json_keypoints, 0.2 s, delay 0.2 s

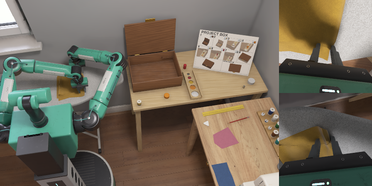R 624 -163 894, 0 1 -100, -1 -100 -1, 30. L 441 -176 894, 1 0 -100, 1 -100 0, 29. Base. Camera -728 -446 2430, 57 -7 -82, -15 -99 -3
{"right": {"points": [623.6, -163.8, 1013.8, 624.3, -138.2, 894.0, 623.9, -188.0, 893.7]}, "left": {"points": [439.6, -176.0, 1013.9, 440.9, -200.4, 893.8, 440.5, -150.9, 894.0]}, "base": [0.0, 0.0, 0.000]}

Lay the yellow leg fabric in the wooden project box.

{"right": {"points": [623.8, -147.3, 1010.8, 624.3, -132.8, 890.8, 624.1, -163.2, 890.9]}, "left": {"points": [439.8, -160.1, 1011.4, 440.8, -175.2, 891.4, 440.5, -145.2, 891.4]}, "base": [0.0, -0.2, -0.001]}
